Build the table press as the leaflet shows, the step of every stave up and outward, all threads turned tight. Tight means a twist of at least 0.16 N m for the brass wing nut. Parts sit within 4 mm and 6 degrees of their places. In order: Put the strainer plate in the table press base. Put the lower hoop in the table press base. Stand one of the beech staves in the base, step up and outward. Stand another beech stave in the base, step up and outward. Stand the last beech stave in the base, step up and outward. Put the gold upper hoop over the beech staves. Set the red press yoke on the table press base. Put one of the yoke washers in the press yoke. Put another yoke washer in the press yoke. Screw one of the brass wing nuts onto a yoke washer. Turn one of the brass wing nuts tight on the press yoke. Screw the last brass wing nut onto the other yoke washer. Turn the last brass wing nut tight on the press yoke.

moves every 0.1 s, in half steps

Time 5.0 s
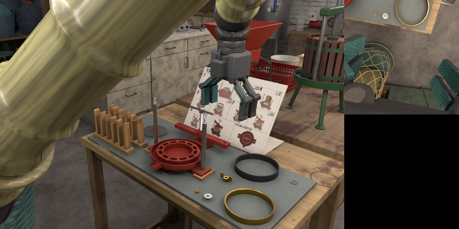C523 R536576433500600501563500422112e520484319

hold
R500500500 B501500505
B504500518
R500500504 B508500536
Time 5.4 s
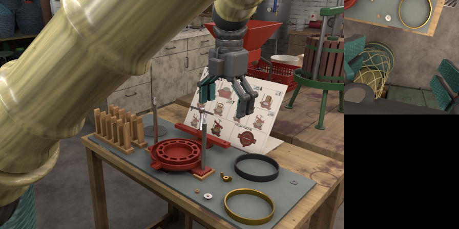C523 R535576436500600501564500423112e522484322

B512501551
R499502508 B514501560
R498500504 B515501564
B515501562
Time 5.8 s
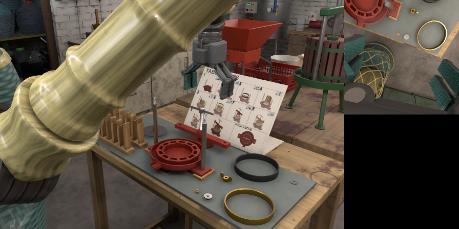C523 R525576471500600501578500438112e533484352

B514501556
B510500542
B506500527
R499496494
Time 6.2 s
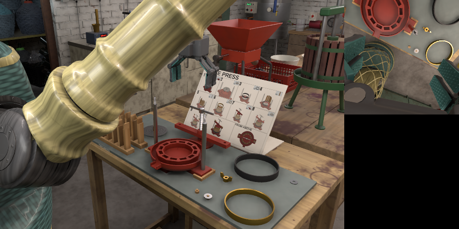C523 R517576490500600500585500447112e539483376

R501496494
hold
hold
hold
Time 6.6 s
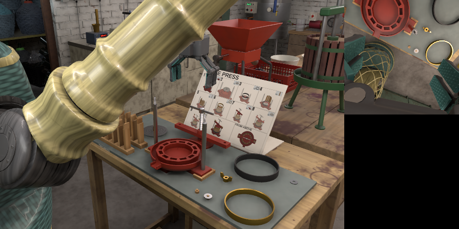C523 R518576489500600501585500447112e539484376

R498500500
hold
hold
hold
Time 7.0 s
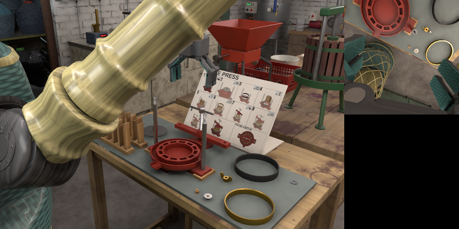C523 R518576489500600501584500446112e539484376

R490512523500500500492
R481526551500498500479
R475542574
R470548586500498500488e489506601
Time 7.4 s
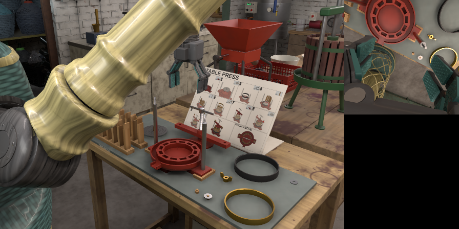C523 R514582498500600500585500447091e537483388

R468548589e488514607
R470548588500498500490e484516605
R470548590e481520603
R470550590502500500491e479524600
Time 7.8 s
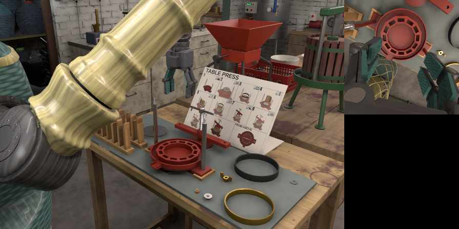C523 R507594520500600499586499448069e534486411

R468550589e475528598
R468550589502498500491e475532594
R468550589e473536594
R466550587502500500491e470538590
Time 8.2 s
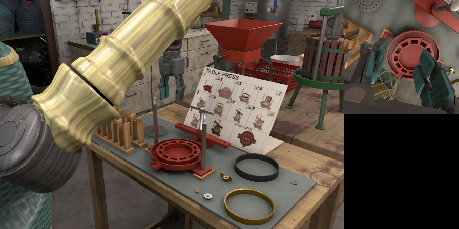C523 R500605540500600499586500449052e528493433

R464550587e468542587
R464552587502498498493e466546587
R464552585e464550583
R462554585
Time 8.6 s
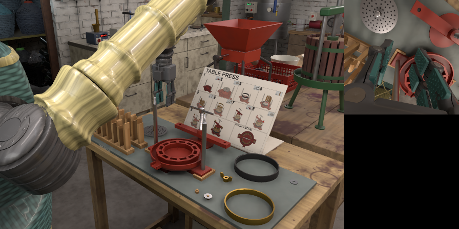C523 R492616558500600499586499450040e520504452

R460556581
R459556577502498500500
R462554565e466554561
R470548547e476546544
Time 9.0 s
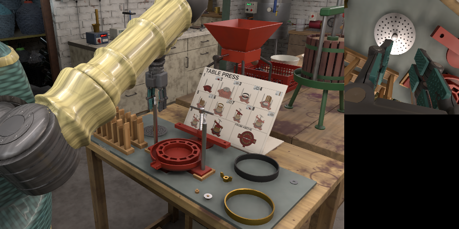C523 R483628574500600499587500451040e511516468

R482536526
R491526511
R497512506
hold
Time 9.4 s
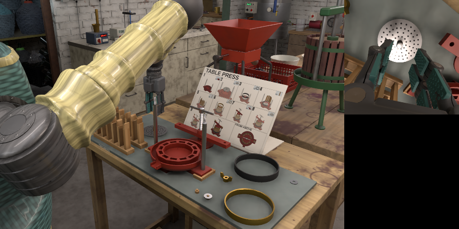C523 R482633576500600500587500451040e508521473

hold
R500498498500498500500
hold
R500500500
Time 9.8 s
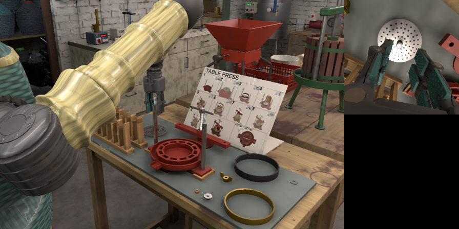C523 R482633576500600500587500451040e509521473

R498504500
R496522502
R494542503
R494558503502500500500e501532514
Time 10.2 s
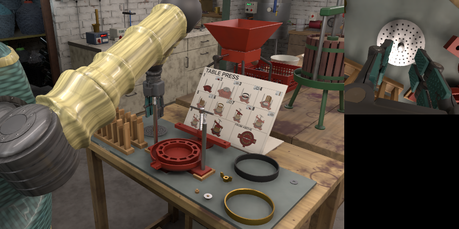C523 R481640577500600500587500451040e508524475

R496564502e503536514
R498560498e501536516
R500550498
R500538500
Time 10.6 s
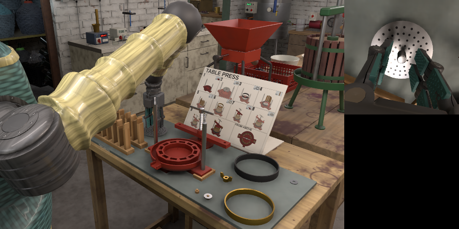C523 R480652577500600500587500451040e508531478

R500524500
hold
hold
hold
R498500500
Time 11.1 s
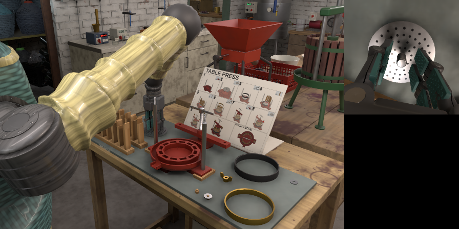C523 R480654577500600501587500451040e508532478

hold
R498500500
hold
hold
R500500500500500500460
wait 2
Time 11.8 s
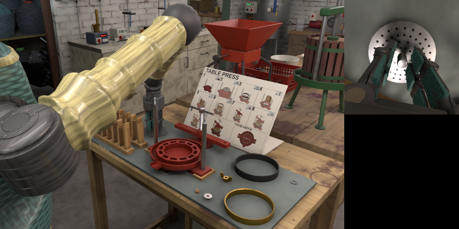C523 R480654577500600501587500451016e508533478

hold
hold
hold
R500484498
R500460496
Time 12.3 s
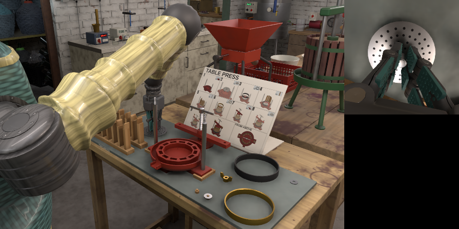C523 R480653577500600501587500451012e508532478

R514440481e519460472
R534436457e538450453
R554442439e550446440
R565454428e554450433
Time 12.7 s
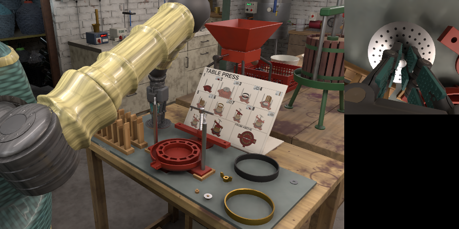C523 R487641569500600501587500451011e514521469

R567464422e557458429
R568470420e555460427
R566472416e551462424
R560476411e549464422
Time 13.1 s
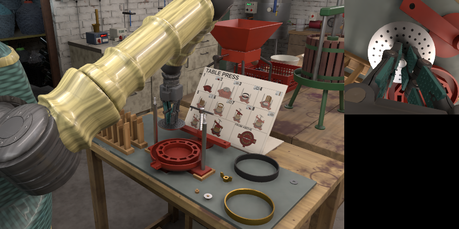C523 R502634551500600501587501451011e526512452

R549478406e545464420
R537480399
R522486396
R499492398e520466430
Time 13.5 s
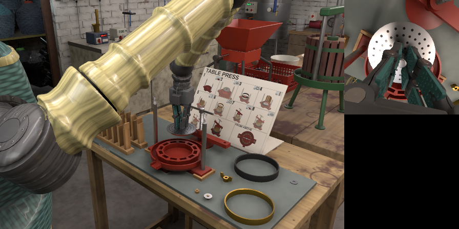C523 R510630533500600502587501451011e535503434

R484502410
R476514432
R478522458
R488524483
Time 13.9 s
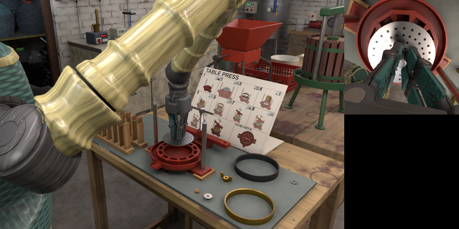C523 R506633515500600501587500451011e536498427

R496520496
hold
hold
hold
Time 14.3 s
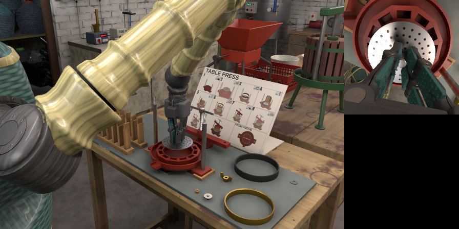C523 R506635514500600501587500451011e535499428

hold
R502510500e508512503
R502520500
R502524500500500502500
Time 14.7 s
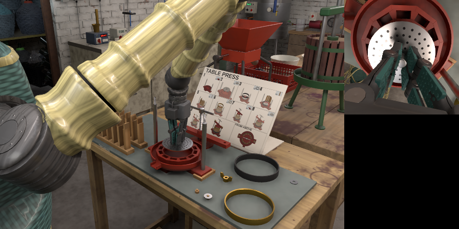C523 R506638514500600501587500451011e536500429

R500522500
R500520500
R500516500
R498514500
